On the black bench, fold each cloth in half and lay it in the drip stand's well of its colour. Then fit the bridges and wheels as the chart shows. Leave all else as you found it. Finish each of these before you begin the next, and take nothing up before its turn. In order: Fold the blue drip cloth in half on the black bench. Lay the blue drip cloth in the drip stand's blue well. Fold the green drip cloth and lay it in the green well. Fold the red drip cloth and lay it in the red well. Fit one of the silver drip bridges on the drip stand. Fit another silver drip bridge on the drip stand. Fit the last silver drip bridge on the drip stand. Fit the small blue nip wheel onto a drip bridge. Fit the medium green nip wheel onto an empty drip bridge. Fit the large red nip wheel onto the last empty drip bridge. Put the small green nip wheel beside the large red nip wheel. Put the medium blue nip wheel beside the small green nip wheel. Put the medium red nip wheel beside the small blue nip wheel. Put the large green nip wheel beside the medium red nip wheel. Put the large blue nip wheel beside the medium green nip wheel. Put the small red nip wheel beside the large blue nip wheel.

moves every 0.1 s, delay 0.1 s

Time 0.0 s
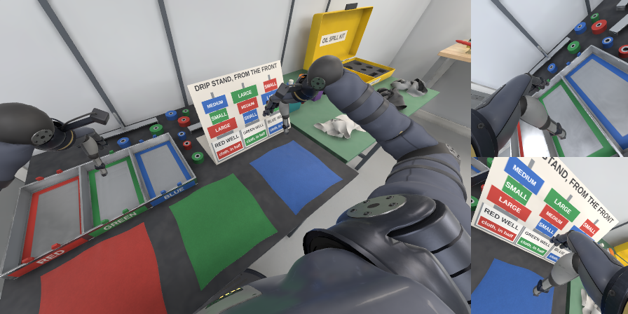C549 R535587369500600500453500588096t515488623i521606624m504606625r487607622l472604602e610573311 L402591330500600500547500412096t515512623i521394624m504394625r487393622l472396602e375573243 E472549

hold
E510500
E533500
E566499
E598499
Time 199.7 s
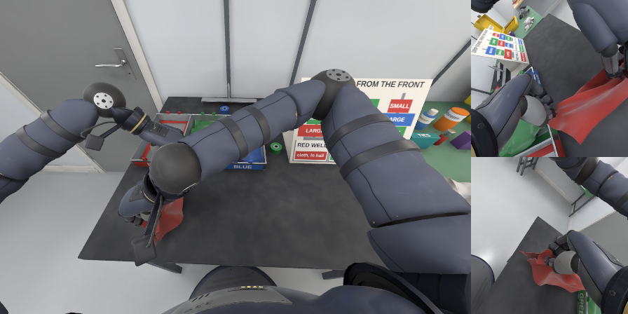C551 R453595283500600499400500506000t516550622i521565624m504558627r487556621l472559609e545542325 L456595324500600500400500506000t515469622i518459622m505457624r487453621l472451610e378567276 E492550

R500486500 L500486500
R500486500 L500486500
R500486500 L500486500
R500486500 L500485500
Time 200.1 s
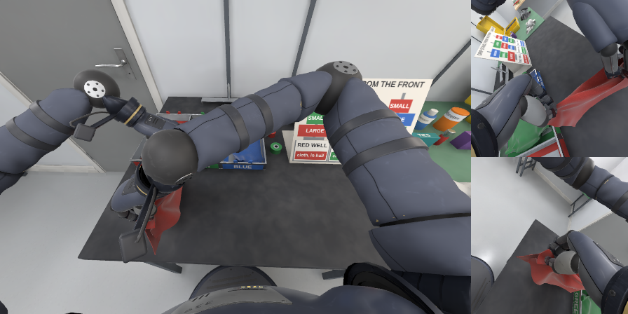C551 R453589283500600499400500506000t516550622i521565624m504558627r487556621l472559609e546538325 L456589325500600500400500505000t515469622i518459622m505457624r487453621l472451610e378565277 E492550

R500485499 L500485499
R501486499 L501486499
R500486500e501487497 L501486500
R500488500e500489497 L500487500501501501500
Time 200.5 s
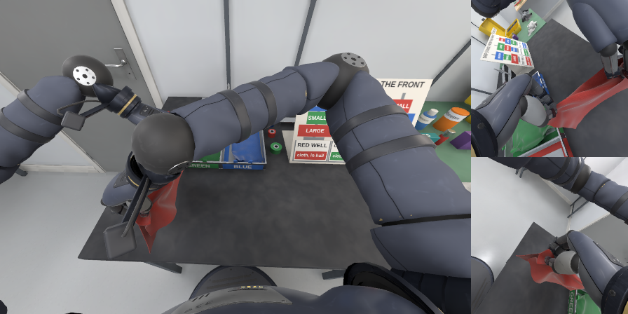C551 R453583283500600499400500506000t516550622i521565624m504558627r487556621l472559609e546534324 L456582324500600500400500505000t515469622i518459622m505457624r487453621l472451610e379562279 E492550

R500489500 L500490500
R500492500 L500492500500500500500
R500494500 L500494500
R500497500 L500497500
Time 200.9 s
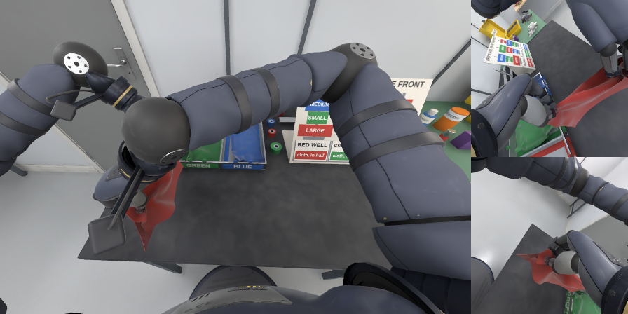C551 R453579282500600499400500506000t516550622i521565624m504558627r487556621l472559609e547532323 L456579324500600500400500506000t515469622i518459622m505457624r487453621l472451610e379560279 E492550

R500499500501500500500
hold
hold
hold
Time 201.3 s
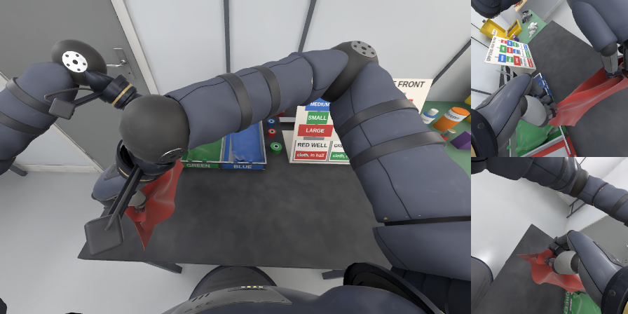C551 R453578283500600500400500506000t516550622i521565624m504558627r487556621l472559609e546531323 L456578325500600500400500506000t515469622i518459622m505457624r487453621l472451610e380560280 E492550

hold
hold
hold
hold
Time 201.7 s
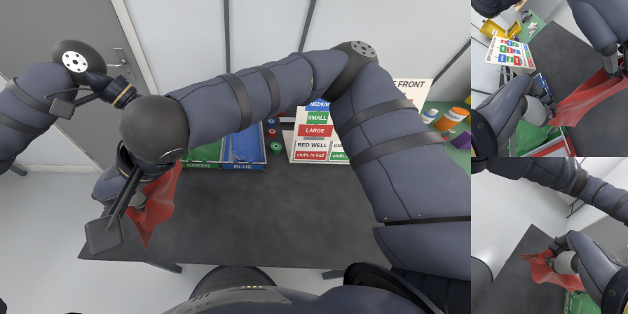C551 R453578283500600500400500506000t516550622i521565624m504558627r487556621l472559609e546531323 L456578324500600500400500506000t515469622i518459622m505457624r487453621l472451610e380560279 E492550

B504500500
B515500502
B530500503
B543500502
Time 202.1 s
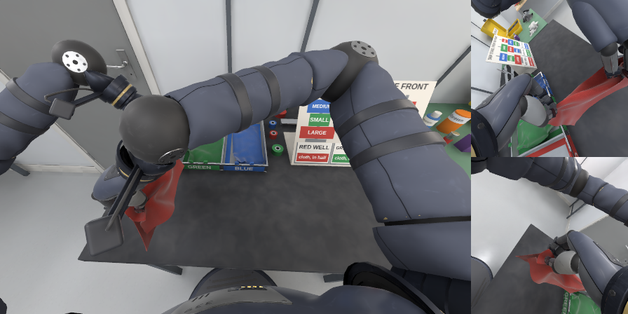C550 R453578283500600501400500506000t516550622i521565624m504558627r487556621l472559609e546532325 L456578325500600501400500506000t515469622i518459622m505457624r487453621l472451610e379560281 E492550

B552500501
B556500503
B555500504
B549500504
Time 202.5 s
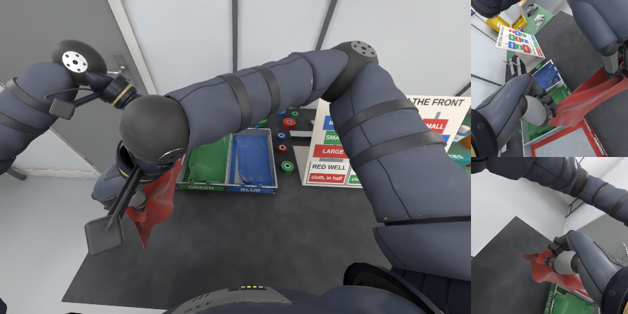C551 R453579282500600500400500506000t516550622i521565624m504558627r487556621l472559609e546531323 L456579324500600500400500506000t515469622i518459622m505457624r487453621l472451610e379560279 E492550

B539500504
B525499503
hold
hold
